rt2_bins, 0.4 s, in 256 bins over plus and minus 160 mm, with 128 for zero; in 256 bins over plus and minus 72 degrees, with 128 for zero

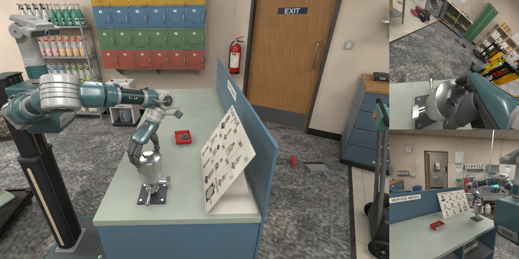R 521 -237 181, 0 -2 -100, -65 -76 1, 84, tips 9 -2 124, 21 98 125, 3 96 125, -13 89 122, -28 92 108. Base. Camera 699 -910 648, 0 89 -46, 100 0 -1

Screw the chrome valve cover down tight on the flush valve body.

0 129 128 128 128 128 128 65 115 105 129 130 144 128 127 135 128 128 126 128 128 128 128 128 128 128
